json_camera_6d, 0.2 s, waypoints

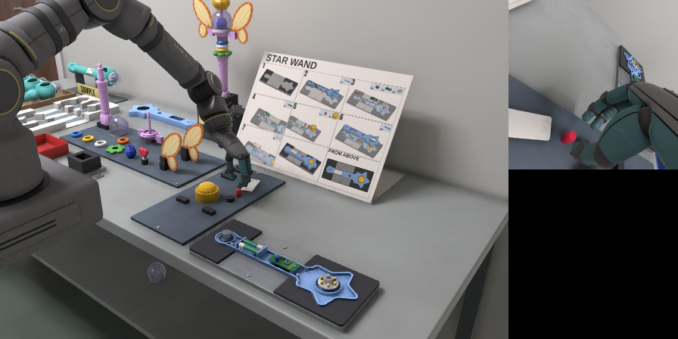R -38 23 1086, -1 91 42, 60 34 -73, 26, tips 13 20 104, 21 59 106, 5 59 105. Base. Camera 527, 0 -90 -43
{"arm": {"position": [-0.038, 0.023, 1.086], "rotation": [0.803, -0.246, 0.543, 0.596, 0.342, -0.727], "gripper": 0.026, "thumb": [0.013, 0.020, 0.104], "index": [0.021, 0.059, 0.106], "middle": [0.005, 0.059, 0.105]}, "base": [0.000, 0.000, 0.000]}

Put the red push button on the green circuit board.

{"arm": {"position": [-0.037, 0.041, 1.096], "rotation": [0.803, -0.248, 0.541, 0.595, 0.343, -0.726], "gripper": 0.027, "thumb": [0.013, 0.020, 0.105], "index": [0.021, 0.059, 0.105], "middle": [0.005, 0.058, 0.105]}, "base": [0.000, 0.000, 0.000]}
